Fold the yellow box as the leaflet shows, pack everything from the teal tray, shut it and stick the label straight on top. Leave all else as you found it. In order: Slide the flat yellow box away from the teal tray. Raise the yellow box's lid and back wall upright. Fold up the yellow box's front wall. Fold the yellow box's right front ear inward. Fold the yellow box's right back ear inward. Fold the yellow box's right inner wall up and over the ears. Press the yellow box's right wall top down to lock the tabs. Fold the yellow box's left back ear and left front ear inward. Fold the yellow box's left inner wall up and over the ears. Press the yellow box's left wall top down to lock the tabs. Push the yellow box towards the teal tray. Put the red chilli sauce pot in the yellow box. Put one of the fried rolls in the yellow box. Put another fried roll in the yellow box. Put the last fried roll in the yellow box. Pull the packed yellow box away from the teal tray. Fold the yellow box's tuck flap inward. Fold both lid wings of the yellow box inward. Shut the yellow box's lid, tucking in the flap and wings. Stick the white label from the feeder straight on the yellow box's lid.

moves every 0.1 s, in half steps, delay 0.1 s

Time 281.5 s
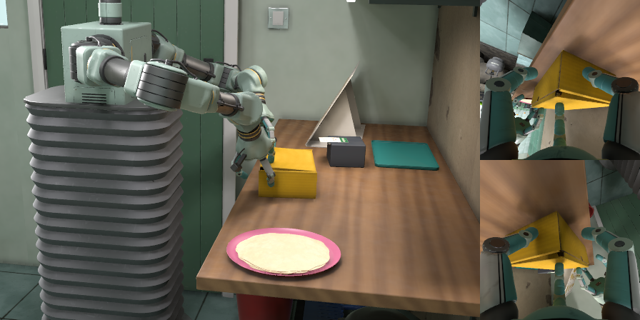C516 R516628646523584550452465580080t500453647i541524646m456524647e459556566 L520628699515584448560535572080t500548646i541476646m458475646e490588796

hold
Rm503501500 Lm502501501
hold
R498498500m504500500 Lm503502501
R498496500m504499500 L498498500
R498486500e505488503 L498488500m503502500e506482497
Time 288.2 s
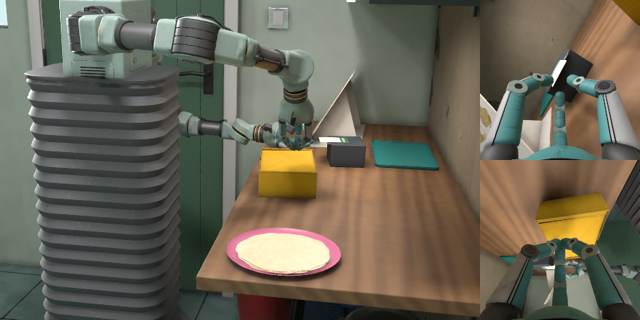C516 R539606641510591539427480565000t500494647i507505648m493504647e476534582 L560626737592500462467550420024t500520646i517490646m482490646e438619781

L544498481t500500501i499500500m500501500
Rm505498497 L534496485t500497500i496502499m504502499
L523496490t500496501i497502501m504502501
Rt500503497 L511496494t500497500i500501501m501501501
Ri495497497 L506494497t500497499i497502499m503502499
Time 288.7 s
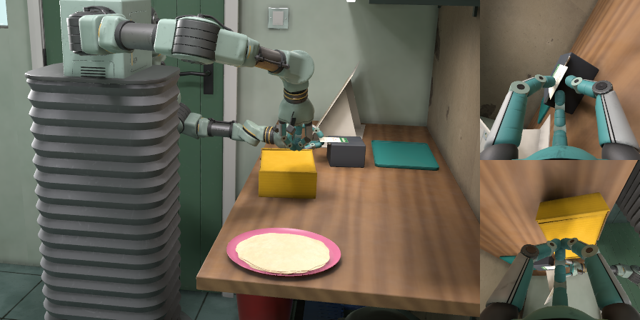C516 R539606641510591539427480565000t500494647i507505648m493505647e476534582 L568626733592500462467550420018t500517646i514492645m485491645e446619777

Lt500498500i499501500m502501500
L502494500t500496501i497502501m503502501
Ri495498497 Lt500497501i498501501m502501501
Lt500496501i497501501m503502501
Lt500497499i497501499m503502499
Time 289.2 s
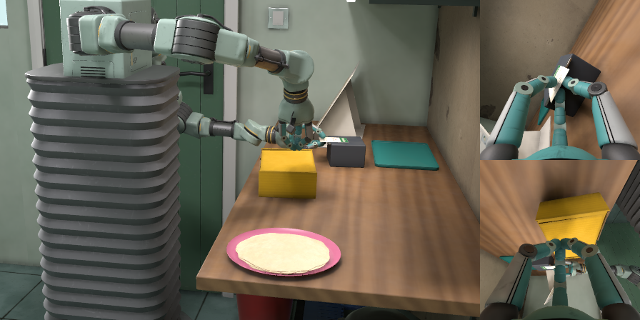C516 R539606641510591539427480565000t500493646i506504647m493504647e476534582 L569626733592500462467550420010t500513647i512494647m488493647e447618777

Lt500495498i494503497m506504497
Lt500499500i499501500m501501500
hold
Lt500499499i498501499m501500499
Lt500497499i497502498m502501499
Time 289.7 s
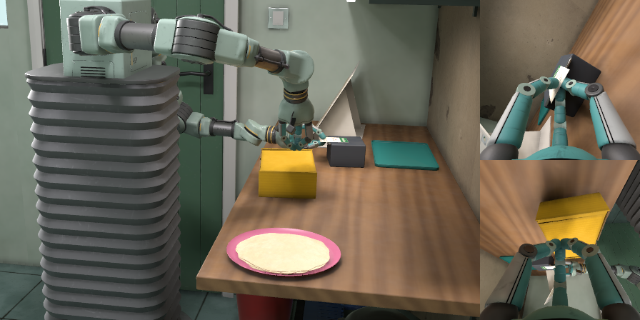C516 R539606641510591539427480565000t500494646i507505647m493504646e476534582 L569626733592500462467550420004t500510647i509495646m492496646e447618777

Lt500498499
L496488501t500497499i497502498m503501499
L490472502
Rm504498498 L482446501t500498499i497502499e519464570
L471422498i498501499m502500499e526444601
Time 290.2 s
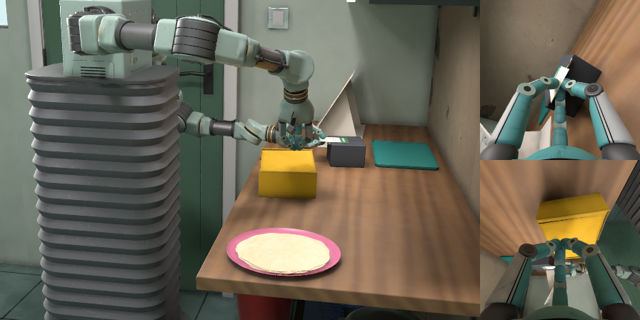C516 R539606641510591539427480565000t500494646i507505647m493504646e476534582 L569625733592500462467550420002t500509646i508495646m493496646e448617778

L457414480500502502500t500499500i499501500m501500500
L444426450499502506500
L433450417500502510500t500500499m500500501
R498498498 L427472392500502514500t500500499i499500500e528488498
L425484380502502516500e526508470
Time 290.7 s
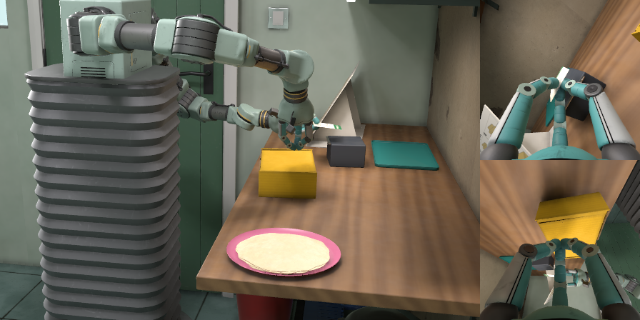C516 R539606641510591539427480565000t500494646i507505647m493504647e476534582 L561612727592502461465549420002t500509646i509495646m493496646e452608795

L424490374502502516500t500500501e522520448
R500504502 L424492374502502516500m499499500e518532431
R506516511 L426492374500502514500i500500499e514538417
R511528519 L426492374500502514500e510542405
R514534522 L426492374500502516500e504542394
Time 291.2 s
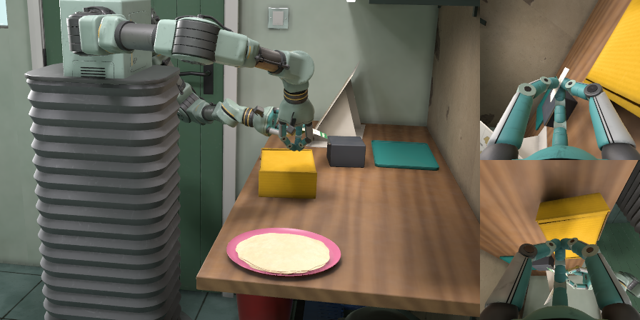C516 R540607641510591539427480565000t500494646i507505647m493504647e476534582 L547610704591512461460546421002t500509647i509495646m492496646e455611786

R511530521 L426492376502502516500e497542385
L426492376502500516500e491540376
L427496378502500516500e485536375
Rt500503499 L429502383500500516500i500501500e479530376
Ri495499498 L443518406500502516500
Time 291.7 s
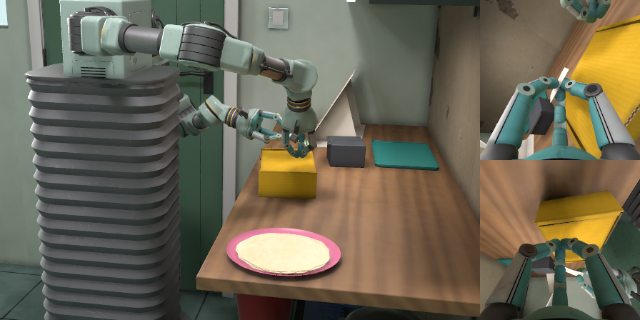C516 R542612645510591539427480565000t500494646i507505647m493504647e479538585 L534610680589521460455542421003t500509647i509494646m492496646e454620764

R498498502 L462538439500502514500
Rt500503498 L482552472500500512500
L493554491500500512500
L496544501e496502503
hold
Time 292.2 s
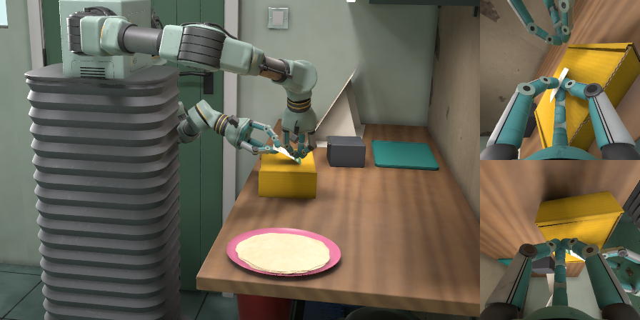C516 R542612644510591539427480565000t500494646i506505647m493504647e479538586 L526617667587530460451538422003t500509647i509495646m492496646e449623752

hold
hold
Ri495498497
hold
L498498502
hold
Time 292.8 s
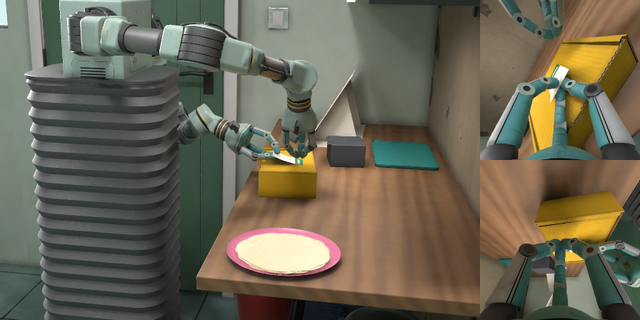C516 R542612644510591539427480565000t500493646i506505647m493504647e479538586 L526620667586532460450537422003t500509647i509495646m492496646e449623753

hold
R496496503
L498498502
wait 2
R500500524
R501504546 L498498502
R503510574
R503514588
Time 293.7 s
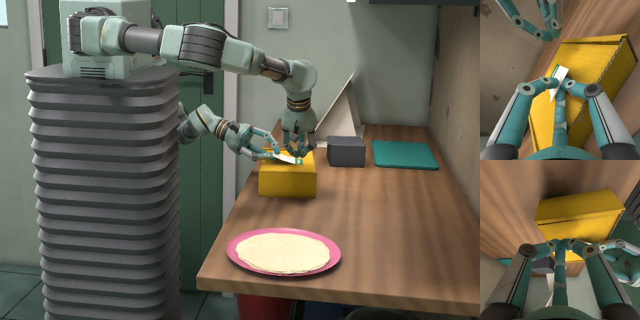C516 R542613647510591539427480565000t500493646i506505647m493504647e480538587 L526620667586532460450537422003t500509647i509495646m492496646e449623753

R503516597
R502520595m505497498
R501528571
R498536543e520522539
R497542519
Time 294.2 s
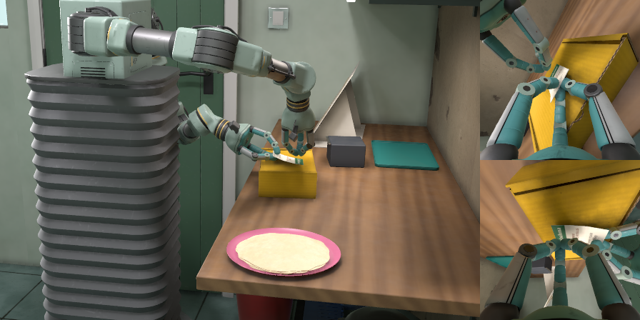C516 R543616663510591539427480565000t500493646i506505647m493504647e486541597 L526620668586532460450537422003t500509647i509495646m492496646e449623753

R497538507
R498526500
R496516501
R496514501t500512493i484490489m517490488
Rt500522486i472482476m529483475
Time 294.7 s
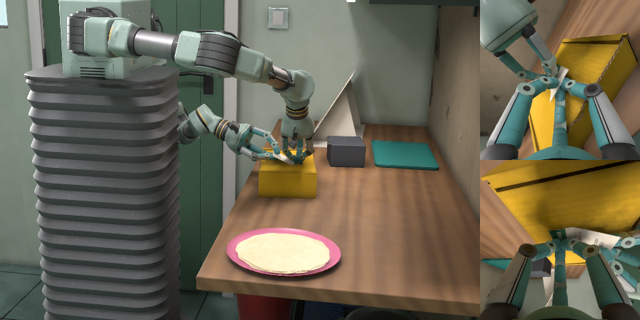C516 R543621666510591540427480565000t500495645i505506646m493505647e487543600 L526620668586532460450537422003t500509647i509495646m492496646e449623753

Rt500527481i467479468m534480467
hold
Rt500526482i468478469
hold
hold
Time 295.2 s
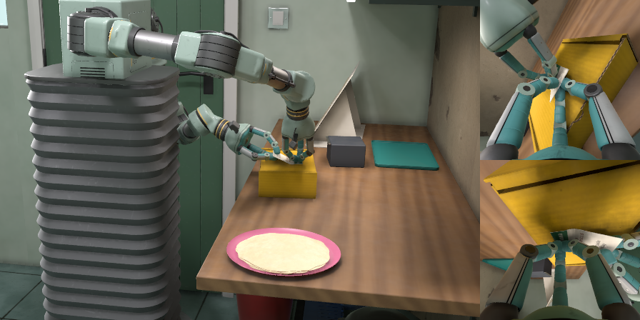C516 R544622665511591539427480565000t500497644i504506645m494504646e487544600 L526620668586532460450537422003t500509647i509495646m492496646e449623753

Rt500526482i468477468 Lt500505500i503498501m496498501
L498496502t500512500i509495501m490494501
L498494502t500517500i513492501m486491501
L496492501t500518501i511493500m484489501
Lt500519502m482486503
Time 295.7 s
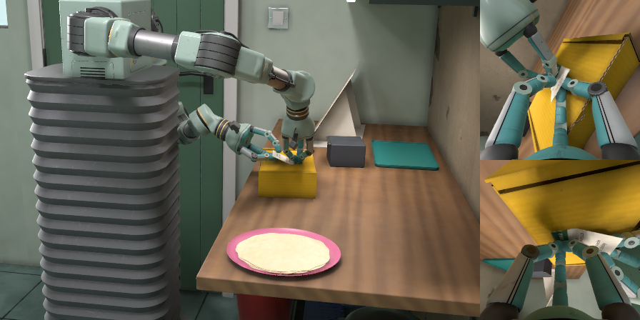C516 R544622665511591539427480565000t500498644i503507646m494505646e487543599 L527620668586532460450537422011t500512644i516491647m491497644e450623753

L492494501t500519503m480484504
L494494501t500512501m482488503
Lt500500501m485493502
L501498504t500495500m488496502
L501498504t500494500m490498502
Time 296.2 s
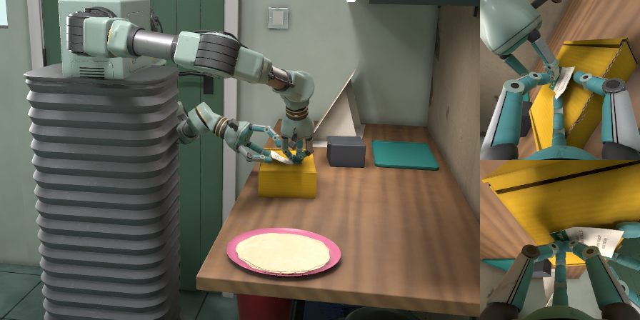C516 R543622665511591540427480565000t500498644i503507646m493505647e487544600 L526619667586532460450537422043t500533647i523487647m477482646e450623752

L501498506m491499502
L501498506t500494498i493504497m502505499
L501498504t500488495i484509493m514511494
Lt500484494i480512490m520514491
Lt500491497i490506495m513509495
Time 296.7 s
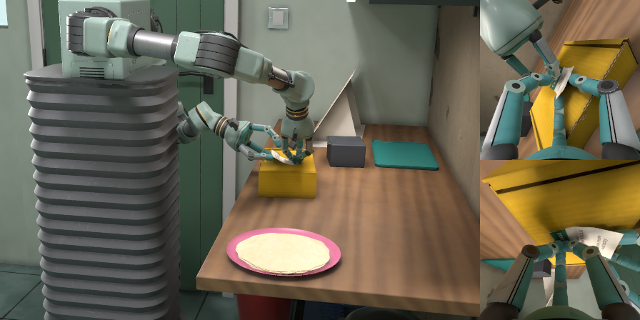C516 R543622665510591540427480565000t500498644i503507646m493505647e487544600 L526618668586532460450537422030t500523645i517490644m478486645e450623752

Lt500510504i513493505m492496504
Li518489508m486492507
Lt500512504i517490507m484491507
Lt500504501i507496502m488492504
Li501500500m492493503
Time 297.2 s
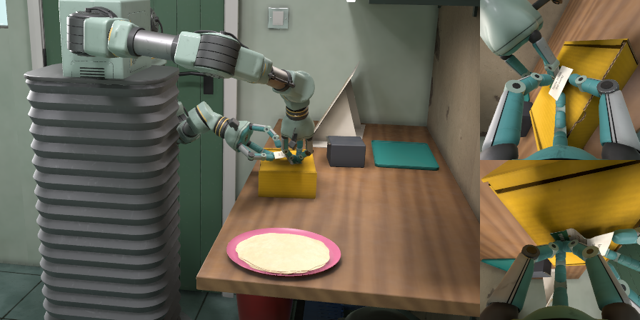C516 R544622665510591540427480565000t500498644i503507646m493505647e487544600 L526618667586532460450537422034t500526646i522487646m479489646e450623752

L492498503m493494502
L479498505
L464496505m496498501
L454494505m498500500e472506504
L458494502m499502500
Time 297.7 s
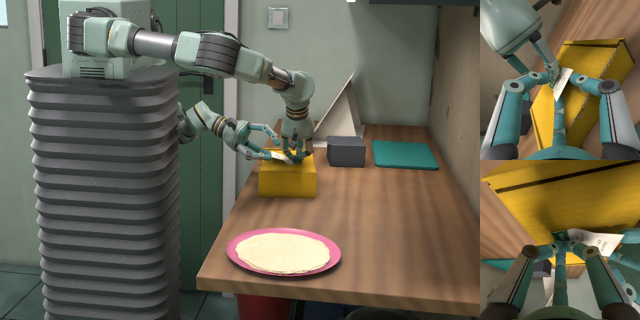C516 R544622666510591540427480565000t500499644i503507646m493505647e487544600 L524618668586532460450537422041t500527647i523487647m473482648e448624752

Lm502503499
Lm504504499
Lm504504499
Lm504503499
hold
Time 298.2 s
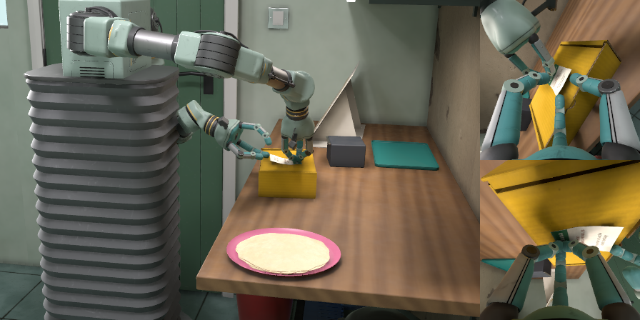C516 R544622666510591540427480565000t500498644i503507646m493505647e487544600 L519618668586532460450537422039t500527647i523487647m475486647e444624753

Lm501500499
R498510500 L500498502
R502510500 L504498501 B498500500
R508510499 L510498500 B495500500
R514510498 L518498497 B491500500
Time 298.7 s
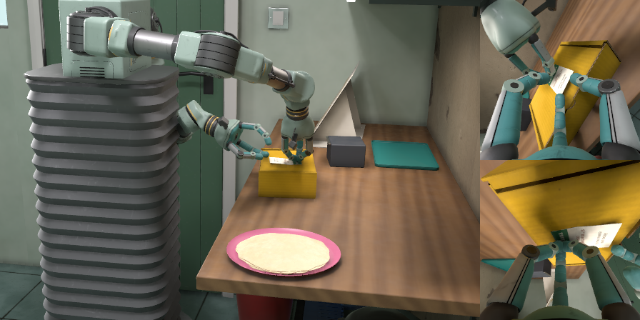C516 R544622666510591540427480565000t500499644i503508646m493505647e487544600 L519618668586532460450537422037t500527647i523487647m477487646e444624753

R518510497 L522496497 B489500500
R524510496 L528496496 B487500500
R527510494 L534496495 B485501500
R531510493 L538498494e538488494 B484501500
R532510495 L538498494 B484501500
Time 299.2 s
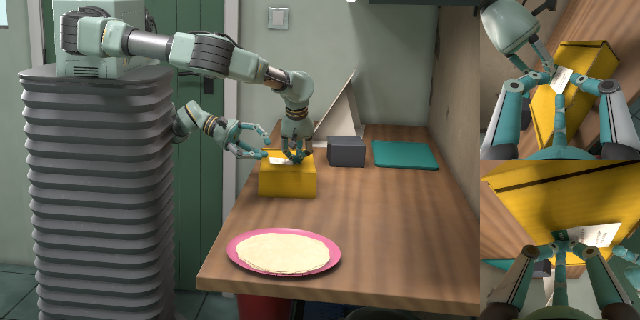C516 R543622666511591540427480565000t500498645i503507646m493505647e483545604 L518618668586532460450537422037t500527647i523487647m477487646e442624752

R532510495 L540498494 B484500500
R532512495 L540498494 B484500500
R530510495 L538498494 B485500500
R526510496 L534496495 B487500500
R522510497 L530498495 B489500500
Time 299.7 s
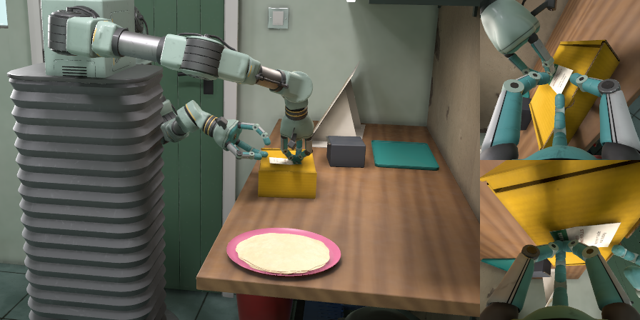C516 R543622666511591540427480565000t500498645i503507646m493505647e477547611 L518618668586532460450537422037t500527647i523487647m477486646e440622753

R518510497 L524498496 B491500501
R512510498 L516498498 B494500500
hold
hold
hold
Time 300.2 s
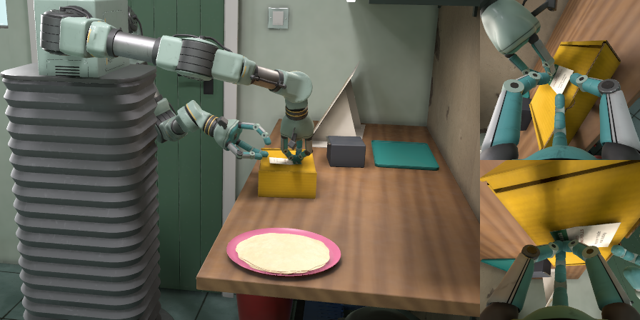C516 R543622666510591540427480565000t500498644i503507646m493505647e475548617 L518617668586532460450537422037t500527647i523487647m477486646e439620752

hold
hold
R496506501
R494512501 L498500500
R494514501
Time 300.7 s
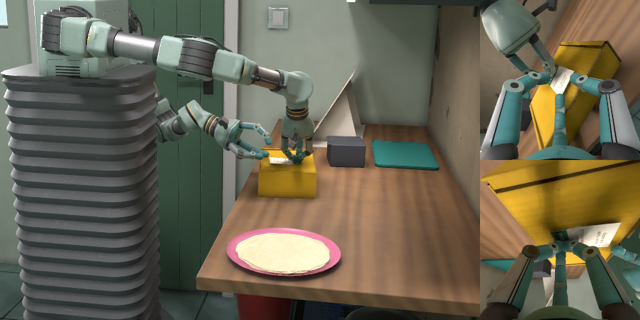C516 R543622666510591540427480565000t500499644i503508646m493505647e475548617 L519617668586532460450537422037t500527647i523487647m477486646e439620752

hold
hold
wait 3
L502500500
hold
hold
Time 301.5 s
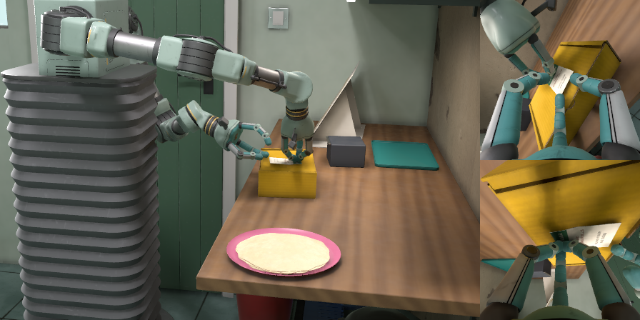C516 R543622666510591540427480565000t500499644i503508646m493505647e475548616 L519618668586532460450537422037t500527647i523487647m477486646e439620752

L500498500
hold
hold
R494514501500502502500 L481484509
R492514501500504502500 L463470522
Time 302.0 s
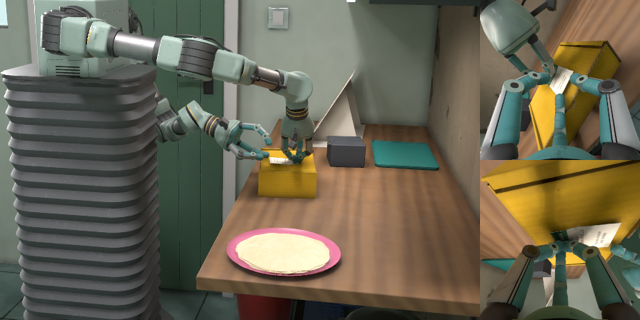C516 R544622666510591540427480565000t500499644i503508646m493505647e475548616 L519618668586532460450537422037t500527647i523487647m477486646e439620752

R492514501500506502500 L461462561e479506550
R492514501498508500500 L469466602e483498588
R492514501498508500500 L482470634e489488625
R492514503498508500500 L489474649e488476644
R492514501498508502500 L491474653e485466650
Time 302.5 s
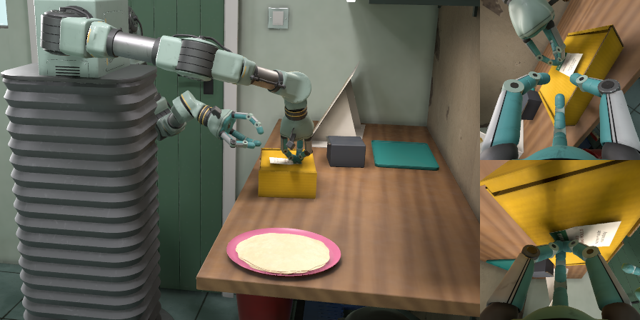C516 R543622666512591539430480568000t500499644i503508646m493505647e474548615 L513612683586532460450537422037t500527647i523487647m477486646e436621762

R492514501498508502500 L492476649e483454650
L493478628
L494482604
L496488565
hold
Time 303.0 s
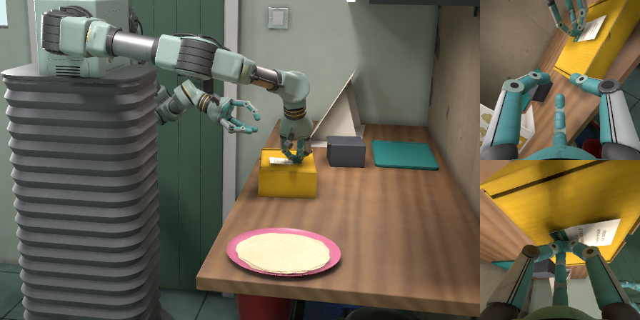C516 R543622666514591538433480571000t500499644i503508646m493505647e474547614 L512608708586532460450537422037t500527647i523487647m477486646e432613789

hold
hold
hold
R494500501
R492488501t500524482i468477468m533479468
R490480502492504503500t500515488i477482479m525484478
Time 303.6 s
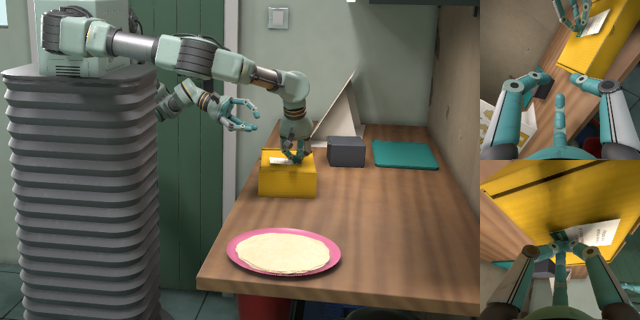C516 R543622666514591538433480571000t500499644i503507646m493505647e474547614 L512608711586532460450537422037t500527647i523487647m477486646e431612794

R488476502483510507500t500496498i497494494m505496493
R486472502473516510500t500483501i512503500m490505499
R483476505468518513500t500483502i514505501m489507501
R483482505464520514500m490507502 L496496501
R484488504462522514500
